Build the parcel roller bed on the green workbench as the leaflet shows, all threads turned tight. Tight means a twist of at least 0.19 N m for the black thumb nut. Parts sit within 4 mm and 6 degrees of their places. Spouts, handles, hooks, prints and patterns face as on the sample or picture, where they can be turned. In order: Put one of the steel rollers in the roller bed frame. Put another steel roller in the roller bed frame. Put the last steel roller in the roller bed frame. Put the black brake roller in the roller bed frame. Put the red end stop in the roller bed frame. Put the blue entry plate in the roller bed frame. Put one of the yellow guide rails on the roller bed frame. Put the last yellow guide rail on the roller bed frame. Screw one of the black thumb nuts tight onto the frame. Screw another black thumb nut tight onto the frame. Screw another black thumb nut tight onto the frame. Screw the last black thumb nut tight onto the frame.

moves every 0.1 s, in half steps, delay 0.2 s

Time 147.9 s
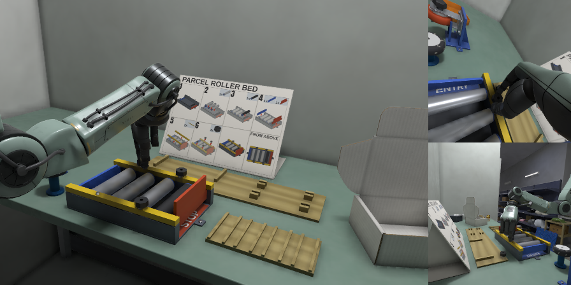C521 R461595461500600500472500596014t519532649i521577650m508552589r487548580e425557366

R500500500501546498500t505540484i507462482
R500500500501546498500t505538484m500500496r500500496
R500500500500546500500t504539484i507463482m500500496r500500497
R500500500500546500500t505539484m500500496r500500497
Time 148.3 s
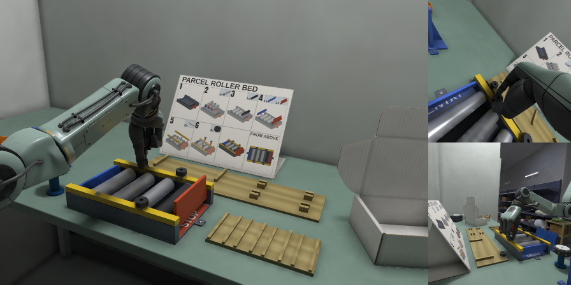C521 R461595461500600500508500600009t519535648i521575649m508552585r487548575e418561361

R500500500498546499500m500500496r500501497
R500500500499548498500
R500500500501548498500t508538484m500500496r500501497
R501500498500546500500
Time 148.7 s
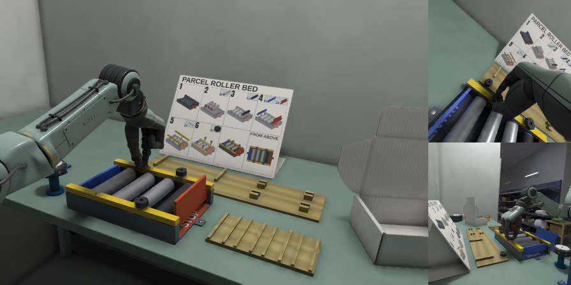C521 R461595461500600500542500591009t516535648i522575649m508552580r487549571e414562359

R502500499500546500500t510539484m500501497r500501497
R502500499498546499500
R502500499498536499500
R502500499500522500500t512539484m500501499r500502499
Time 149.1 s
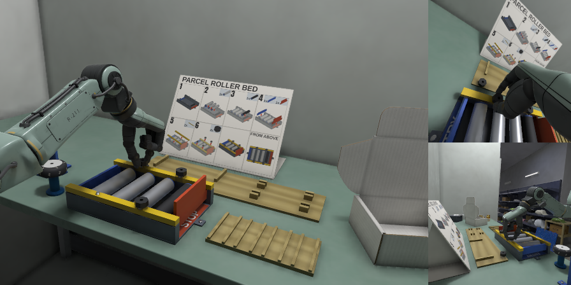C521 R461595461500600500570500571009t514535648i523575650m508553576r487550568e411562361

R501498498500516500500
R501498498498516499500t515539484i505463483
R502500499498518499500
R501500496500516500500
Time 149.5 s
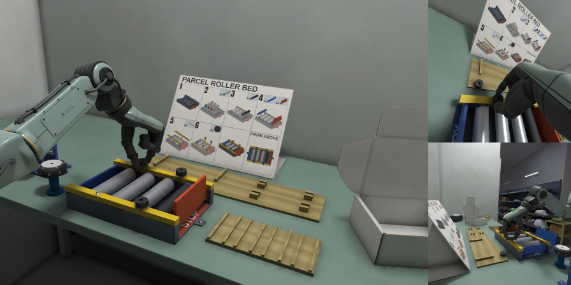C521 R461595462500600500580500560010t513535648i523575649m508554575r486552567e410562362

R501500496500510500500t516540483i505464483
hold
hold
hold
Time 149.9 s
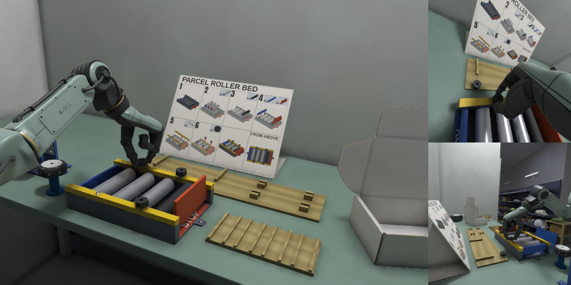C521 R461595462500600500584499554010t514535648i523575650m508554575r487552567e410562363

R500500500500500500500t517540483
hold
hold
hold
R501500498t516535487i504468486
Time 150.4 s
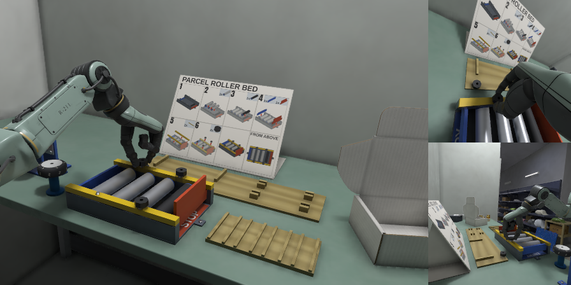C521 R461595461501600501583499555010t514535648i523575650m508554575r486552567e410562363

Rt507515496i500486495
Rt499500500i502500500
R501500496498504501500t499500500i501500500
Rt500500499i501500500
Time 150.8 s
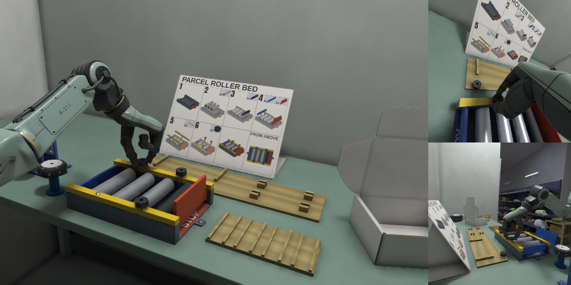C521 R461595462500600501583499555011t515534648i521576650m508554575r486552567e410562363

R501498498500500500500t500500499i501500500
R501484498t500498500i500501500
R501468498t501494500i499506500m500499503r500499502
R500452500500502500500t503493501i498509500m500498508r500497507
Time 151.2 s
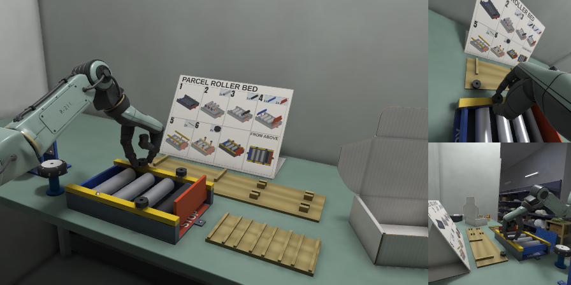C521 R461595461500600500584500555014t514532648i524578650m508554575r486552567e410561363

R500446500t504496501i497507500m500498509r500497508
R499450502i497502500m500499508r500498508
R500460500t502501500m500500506r500499506
R500476500m500500503
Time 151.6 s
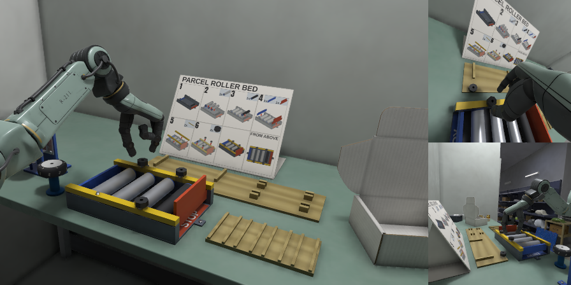C521 R461584461500600500584500554023t518526649i521586650m508552584r487549574e411560367

Rm500501502
Rt501500500m499501502
hold
R500500500m500500501
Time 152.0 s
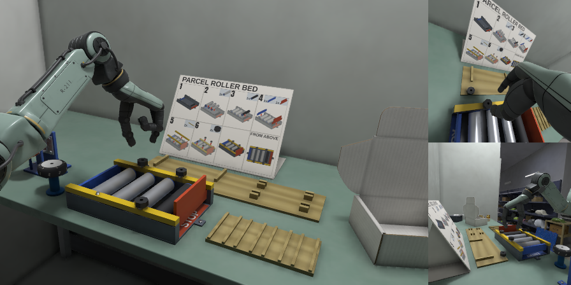C521 R461580461500600500584500554022t519527648i520585650m508552588r487548579e411560368

R500490500e500490500
R500476500e500476500
R500462500e500462500
R500452500e501456502
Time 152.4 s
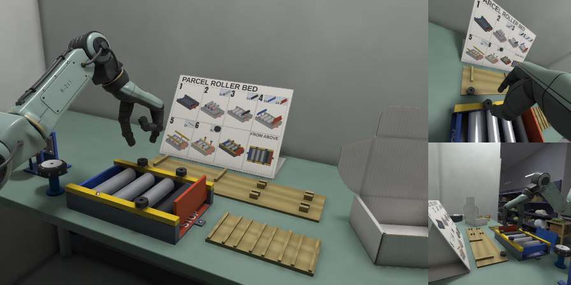C521 R461578461500600500584500554023t519527649i520585650m508552589r487548579e412557368

R500446500e503456505
R500454500e501458502
R500458500e500458500
R500460500e500458500
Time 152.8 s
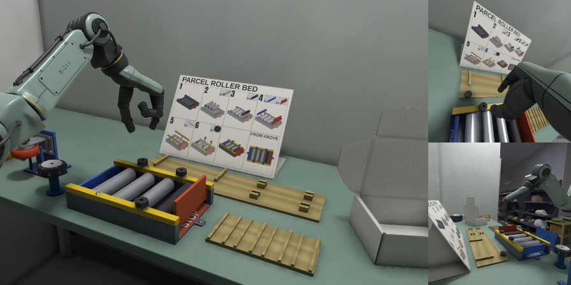C521 R461568461500600500584500554023t519527649i520585650m508552589r487548579e412548369

R500460500e500460500
R500462500e500460500
R500466500e499460498
R500478500e499468496
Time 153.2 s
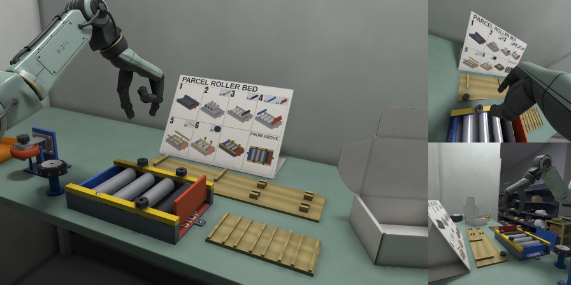C521 R461559461500600500584500554023t519527649i520585650m508552589r487548579e412539369

hold
hold
hold
hold
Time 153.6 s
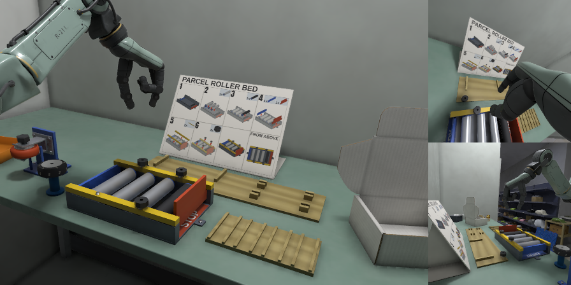C521 R461555461500600500584500554023t519527649i520585650m508552589r487548579e411535368

hold
R498516508500494500500
R497534518500486500500
R497542522500478500500
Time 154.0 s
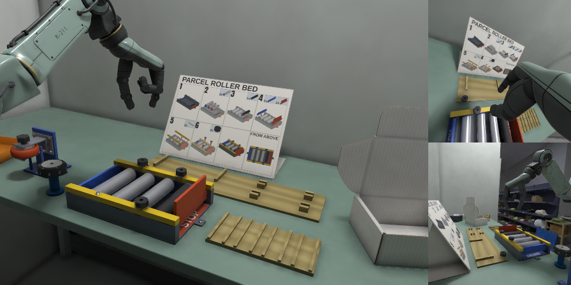C521 R461556462500600500583500555023t519527649i520585650m508552589r487548579e411535368

R497544522500470500500
R498544520500466500500
R498544520502466501500
R498542520502466501500
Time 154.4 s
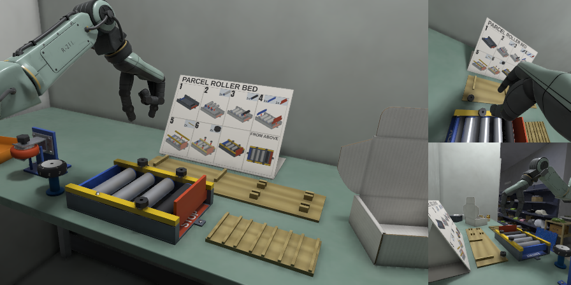C521 R460566467500600499570501571022t519527649i520585650m508552589r487548579e412535366

R498544520502466501500
R497544522502466501500
R497544522502466501500
R498542520502466501500
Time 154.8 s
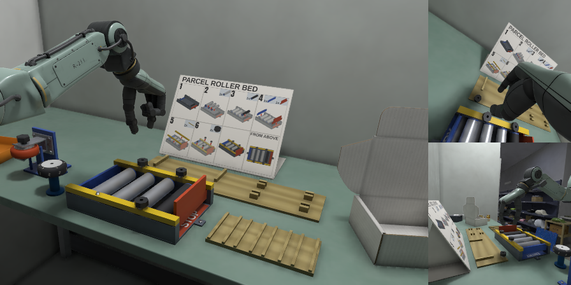C521 R460576471500600499549501587022t519527649i520585650m508552589r487548579e414535366

R499544518502466501500
R498544520502466501500
R498544520502466499500
R499546518502466501500
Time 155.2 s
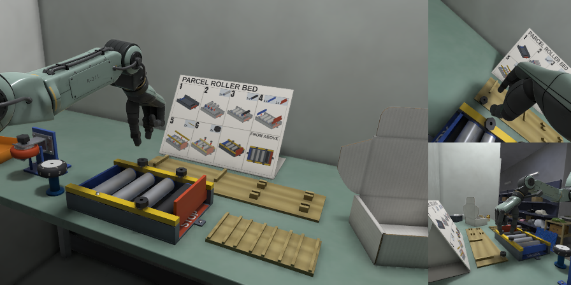C521 R459586476500600499525501597022t519527649i520585650m508552589r487548579e417533369

R499548516502470501500
R499546510500480500500
R500540506
R499524504502498501500
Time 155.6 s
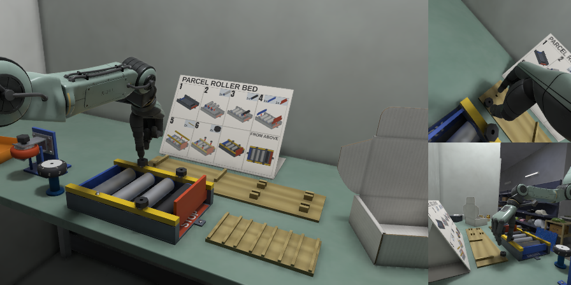C521 R459596479500600499504501600022t519527649i520585650m508552589r487548579e422530374

hold
hold
hold
R502520499
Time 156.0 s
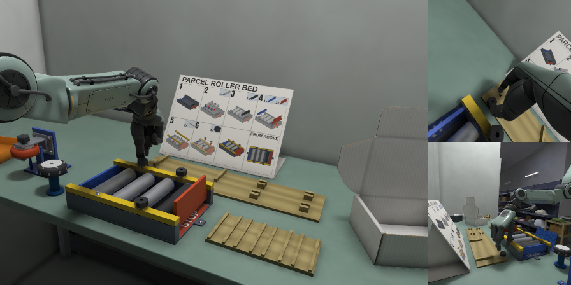C521 R458600480500600500503500600022t519527649i520585650m508552589r487548579e422529375

R502538501
R500540500
R500530500
R498518499
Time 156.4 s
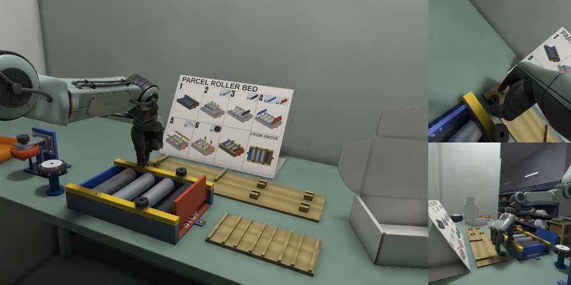C521 R459606480499600500503500600022t519527649i520585650m508552589r487548579e423528376

R500504500
hold
hold
Rt500501500i500497500
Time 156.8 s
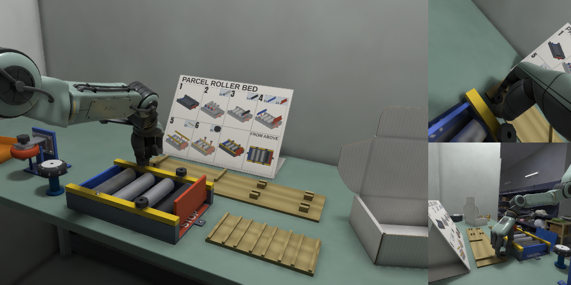C521 R459608480500600500503500600022t519527649i520585650m508552589r487548579e423528376

Rt500505500i501494500
Ri501494500
Rt500504500i501494500
Rt500504500i501494500
Ri501494500
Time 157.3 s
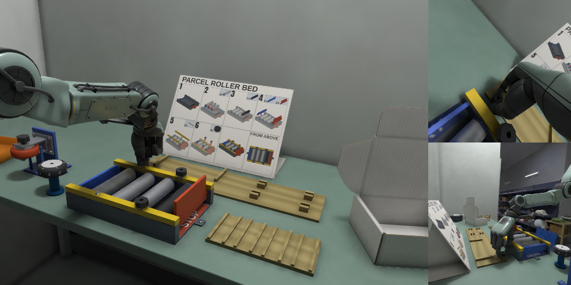C521 R459608480500600500503500600015t520532649i521579650m508552589r487548579e423528376

Rt500499500i500498499
Rt500505499i500494498m500500499
Rt501510497i501490497m500500496r500500497
Rt501514497i501488497r500500496
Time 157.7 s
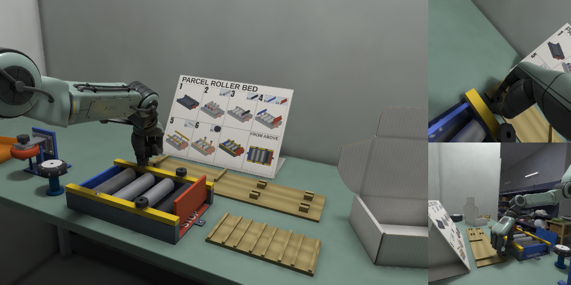C521 R459608480500600500503500600013t519532649i521575650m508552589r487548579e423528376

R500496500i502489497m500500496
R500476500i502488496m500500496r500500497
R501452498500498500500m500500496r500500497
R499434496500488500500m500500496r500500497
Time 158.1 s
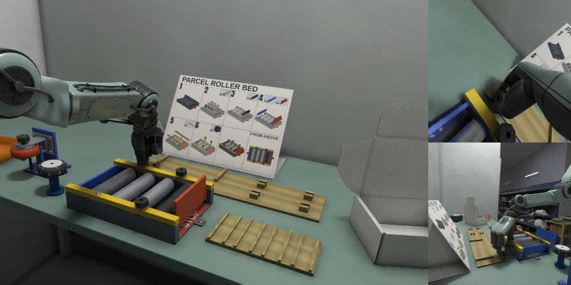C521 R459606480500600500503500600011t519533648i521575650m508553584r487548575e423529376

R497428491498478499500i502488497m500500496r500501497
R494434479498470499500
R488448463500466500500m500500497r500501497
R485466447499464502500
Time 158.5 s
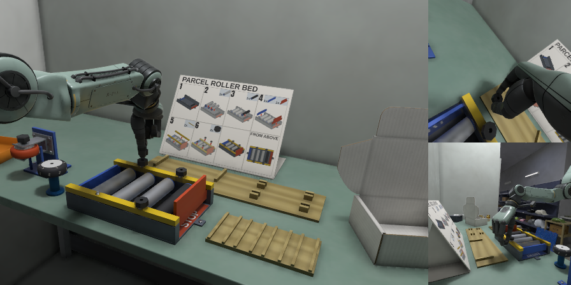C521 R458591477501600500489500599011t519533649i521575650m508553579r487549571e423530373

R481482438499464502500t502513497m500501498r500501498
R481494433499464502500
R481500433498464501500m500501499r500502499
R481500433498462501500
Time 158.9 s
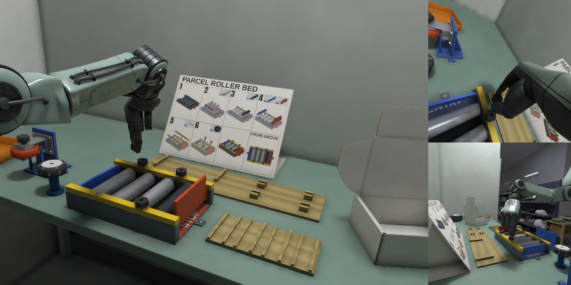C521 R454586464501600501463500593011t519533649i521575650m508554577r487550569e422533366

R481502433498462501500
R481500433499464502500
R481500433499464502500
R481500433498464501500
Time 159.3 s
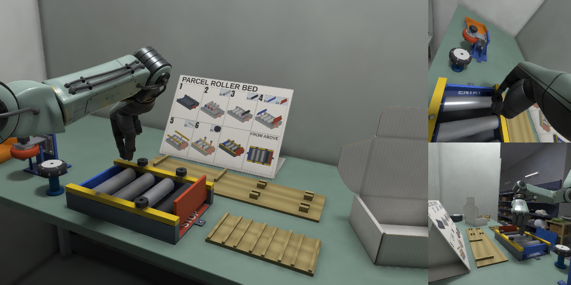C521 R450586450501600501439500579012t520534649i521575650m508554576r487552568e421536360

R481502433498464501500
R481502433498464501500
R481504433498464501500
R480506435498468501500
